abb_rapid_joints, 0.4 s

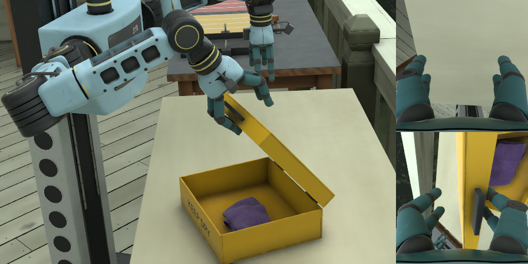R joints 110 77 -86 107 -75 77 -5, 508 -294 1055, 44 34 -83, -65 -51 -56, 64, tips 18 -40 131, 19 40 131, -19 40 131, -19 -40 131. L joints 96 71 -85 121 -83 98 -17, 399 270 931, 0 0 -100, 37 -93 0, 112, tips 19 66 131, 19 -66 131, -19 -66 131, -19 66 131. Torso joints 604. Base. Camera 813 -1422 1572, -31 85 -43, 95 32 -6
T_ROB_R: MoveAbsJ [110.2,76.6,-86.3,106.7,-75.4,76.9,-5.5], vmax, fine, tool0;
T_ROB_R: g_MoveTo 64.4;
T_ROB_R: Set_thumb [18.3,-40.5,131.0];
T_ROB_R: Set_index [18.6,40.1,131.2];
T_ROB_R: Set_middle [-18.6,40.2,131.2];
T_ROB_R: Set_ring [-18.6,-40.1,130.6];
T_ROB_L: MoveAbsJ [96.4,70.9,-85.5,121.2,-82.6,97.9,-17.4], vmax, fine, tool0;
T_ROB_L: g_MoveTo 111.7;
T_ROB_L: Set_thumb [18.5,66.1,131.5];
T_ROB_L: Set_index [18.6,-65.9,131.2];
T_ROB_L: Set_middle [-18.6,-65.8,131.0];
T_ROB_L: Set_ring [-18.6,65.8,131.3];
Set_torso [603.8];
Set_base [0.0,0.0,0.0];

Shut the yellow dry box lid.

T_ROB_R: MoveAbsJ [104.3,102.7,-90.0,122.0,-71.1,62.6,-20.2], vmax, fine, tool0;
T_ROB_R: g_MoveTo 63.9;
T_ROB_R: Set_thumb [18.3,-40.4,131.0];
T_ROB_R: Set_index [18.6,39.9,131.2];
T_ROB_R: Set_middle [-18.6,40.4,131.2];
T_ROB_R: Set_ring [-18.6,-40.2,130.5];
T_ROB_L: MoveAbsJ [96.4,70.7,-85.5,121.1,-82.7,98.0,-17.4], vmax, fine, tool0;
T_ROB_L: Set_thumb [18.5,66.0,131.5];
T_ROB_L: Set_index [18.6,-65.8,131.3];
T_ROB_L: Set_middle [-18.6,-65.7,131.1];
T_ROB_L: Set_ring [-18.6,65.7,131.4];
Set_base [0.2,-0.2,0.0];
